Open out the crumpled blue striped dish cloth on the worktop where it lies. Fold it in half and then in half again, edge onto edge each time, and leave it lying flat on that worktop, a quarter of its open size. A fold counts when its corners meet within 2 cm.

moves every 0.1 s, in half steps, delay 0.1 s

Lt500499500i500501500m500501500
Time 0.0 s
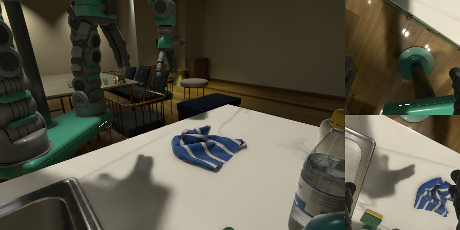C520 R457510366500600500539500592126t500425646i512574647m488574647e397431381 L491527456500600500461500408126t500575645i512426647m488426647e433440475

R504506500500506500500t500506500i500494500m500494500 L504502495500506500500t500494500i500506500m500506500
R515512500500512500500t500512500i500489500m500489500 L508506490500512500500t500488500i500512500m500512500
R533524499500526500500i500489500m500489500 L517514479500526500500t500488500i500512500m500512500
R551536497500542500500t500510499i500490499m500490499 L526522468500542500500t500490500i500511500m500511500
R562544495500552500500t500507500i500489500m500489500 L532530459500554500500t500493500i500511500m500511500
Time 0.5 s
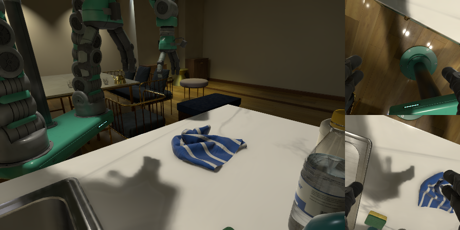C520 R463515366500600500555500583107t500437646i512561647m488561647e404433382 L494530452500600500445500417105t500562646i512439647m488439647e438442473

R569546496500556500500t500506500i500489500m500489500 L534530455500558500500t500495500i500511500m500511500
R572550497500558500500t500505500i500488500m500488500 L534532454498560499500t500495500i500511500m500511500
R572552497501558498500t500506500i500489500m500489500 L536534454498560499500t500494500i500511500m500511500
R571548497499558497500t500507500i500489500m500489500 L535530456498560499500t500493500i500511500m500511500
R571548497499560497500t500508500i500488500m500488500 L536530454500560500500t500492500i500511500m500511500
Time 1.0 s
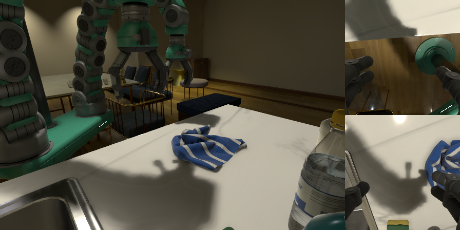C520 R482528365499600500589501546081t500447646i512545647m488545647e424441383 L503538440500600500410500456080t500553646i512455647m488455647e449449466

R573548496499560497500t500509500i500488500m500488500 L536532454500560500500t500491500i500512500m500512500
R573552496501558498500t500509500i500488500m500488500 L534532454499560497500t500491500i500512500m500512500
R571550495499558497500t500509500i500488500m500488500 L534532454499558497500t500491500i500512500m500512500
R573548496499558497500t500509500i500488500m500488500 L535534456500558500500t500491500i500512500m500512500
R571552497499558497500t500511500i500494500m500494500 L535534458500556500500t500489500i500506500m500506500
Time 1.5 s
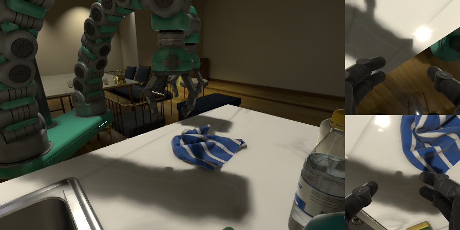C520 R498540364499600500600501499054t500458646i512530647m488530647e440450383 L512545430500600501400500503054t500542646i512470647m488470647e458456460

R569554496499558497500t500512500i500495500m500495500 L533534457498554499500t500488500i500505500m500505500
R569556496501556498500t500512500 L532534459498552499500t500487500
R567558495501554498500t500503499i500496499m500496499 L531532461498552499500t500497499i500504499m500504499
R562564497499550497500t500510497i500491497m500491497 L530530463498550499500t500490497i500510498m500510498
R557560498499546497500t500504500i500499500m500499500 L530522463499550497500t500498500i500501500m500501500
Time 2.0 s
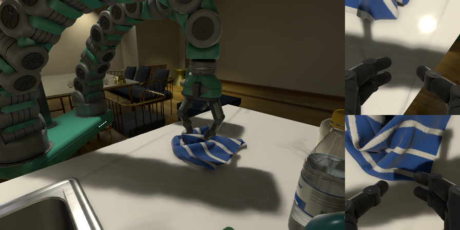C520 R518556364499600500585501447032t500472645i512521646m488521646e460467379 L521555418499600500415500553031t500527645i512479646m488479646e470468450

R542552498501536498500t500508498i500496499m500496499 L524516469501542498500t500491498i500504499m500504499
R529536497501524498500t500499501i500504501m500504501 L515514478500528500500t500500501i500496501m500496501
R515518500499512497500t500500501i500503501m500503501 L509506489500516500500
R506508500 Lt500502501
hold
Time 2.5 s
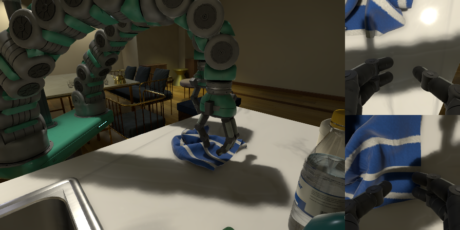C520 R524565363500600500573500432028t500476645i512522646m488522646e466475377 L525557413500600500430500571027t500523645i512479647m488479647e473473446

Li500499500m500499500
hold
R500504500
R500512500
R500522500
R500532500498502499500
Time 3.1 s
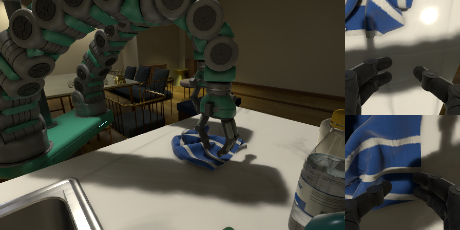C520 R524566363500600500573500432028t500477646i512522647m488522647e467475377 L525557413500600500430500571028t500524645i512478647m488478647e473473446

R500532500
R500526500499500497500
R498516499
hold
R500506500t500499500
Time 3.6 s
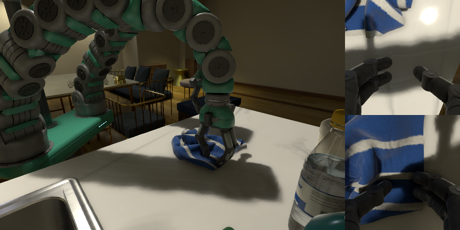C520 R525572363501600499573499432028t500477645i512522647m488522647e467477378 L525557413500600500430500571028t500524645i512478647m488478647e473473446

hold
Rt500500501i500499500m500499500
Rt500504500i500495500m500495500
R497506501
R497506503t500505500i500495500m500495500
R495506507t500505500i500495500m500495500
R493506506t500504500i500495500m500495500
R493506506t500504500
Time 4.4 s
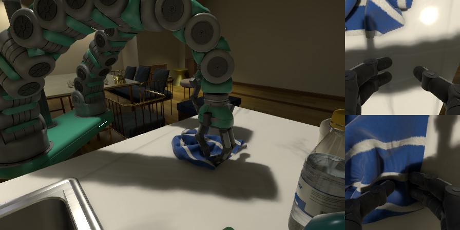C520 R524572364501600499573499432016t500483645i512516646m488516646e466477379 L525557413500600500430500571028t500524645i512478647m488478647e473473446

R496506505t500504500i500496500m500496500
R495504507t500503501i500496501m500496501
R495504507t500503501
R496504505t500503501i500496501m500496501
R497506503t500504500i500495500m500495500
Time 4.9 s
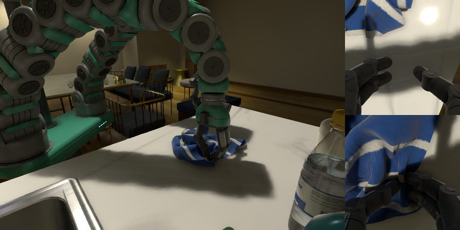C520 R522572365501600499573498432003t500489645i512510646m488510647e465476380 L525557413500600500430500571028t500524645i512478647m488478647e473473446

R497506503t500504500i500495500m500495500
Rt500504500i500495500m500495500
Rt500504500i500495500m500495500
R498500499t500499500i500495500m500499500
R498494499t500506498i500495498m500495498
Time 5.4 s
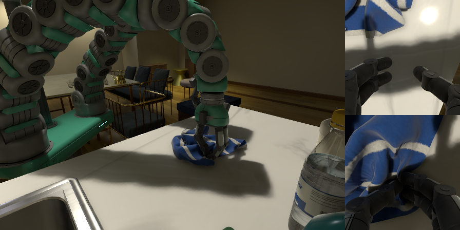C520 R522571366501600499573498432000t500492646i512505647m488506647e465475380 L525557413500600500430500571028t500524645i512478647m488478647e473473446

R495474496t500516492i500488494m500488494
R494450493t500524486i500483490m500482490
R485436489500502500500t500525485i500481489m500480489
R470438488500506500500m500481490
R457450484500508500500i500482490
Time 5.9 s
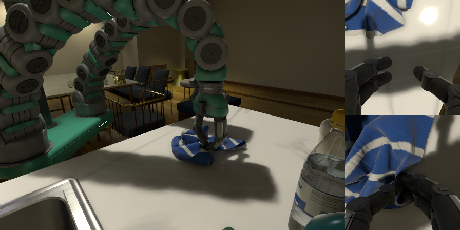C520 R519561364501600499572498431000t500493645i512503646m488505646e460468380 L525557413500600500430500571028t500524645i512478647m488478647e473473446

R450462479499510502500
R443476474501510503500
R439486470502510501500
R438494468500510500500
R436496467499510502500
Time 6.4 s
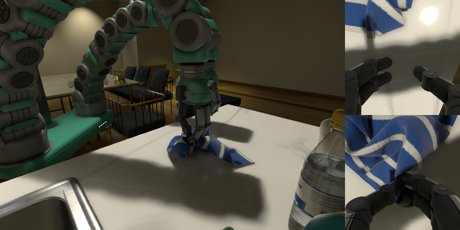C520 R507554359502600500567499425000t500493645i512503646m488505646e451461378 L525557413500600500430500571028t500524645i512478647m488478647e473473446

R445496471499508502500
R457500478499506502500
R473500487499504502500
hold
hold
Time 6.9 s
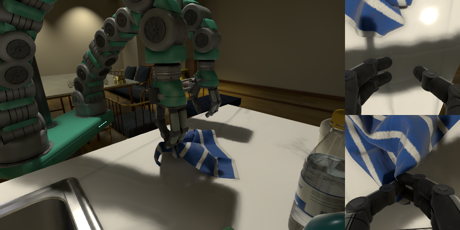C520 R494554352501600499562499421000t500493645i512503646m488505646e442456376 L525557413500600500430500571028t500524645i512478647m488478647e473473446

hold
hold
hold
hold
R490500502500504500500 L498500495500504500500
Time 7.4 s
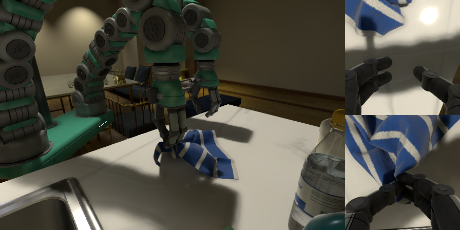C520 R494554352500600499562499421000t500493645i512503646m488505646e442456376 L525557413500600500430500571028t500524645i512478647m488478647e473473446

R481500505500506500500 L496500490500508500500
R464500509500510500500 L493500480500512500500
R446504515502514501500 L490502472500518500500
R437506517502516501500 L488502467500522500500
R434504518500516500500e455484531 L487502464498526499500
